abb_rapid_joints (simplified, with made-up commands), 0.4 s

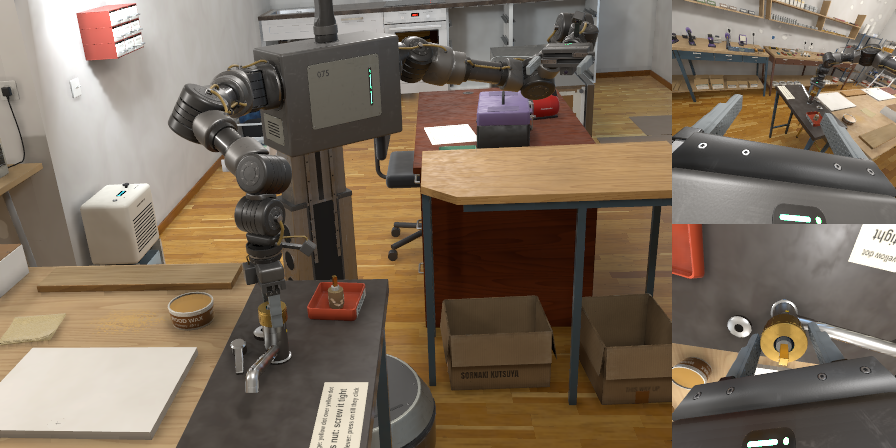R joints 100 40 -128 65 -64 20 -140, 600 -467 104, 0 0 -100, 97 -22 0, 65. L joints 47 65 -6 104 -61 32 -107, 534 344 450, 44 -88 -17, -90 -44 -4, 110. Torso joints 811. Base. Camera 1802 -944 800, -82 43 -37, 49 87 -8
T_ROB_R: MoveAbsJ [100.1,40.0,-128.0,65.4,-63.9,20.0,-139.7], v10, fine, tool0;
T_ROB_R: g_MoveTo 64.9;
T_ROB_L: MoveAbsJ [46.8,64.7,-6.4,104.0,-61.4,32.0,-107.0], v10, fine, tool0;
T_ROB_L: g_MoveTo 110.0;
Set_torso [811.2];
Set_base [0.0,0.0,0.0];

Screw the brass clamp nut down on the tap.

T_ROB_R: MoveAbsJ [100.0,40.1,-128.0,65.3,-63.9,20.1,-139.8], v10, fine, tool0;
T_ROB_R: g_MoveTo 19.4;
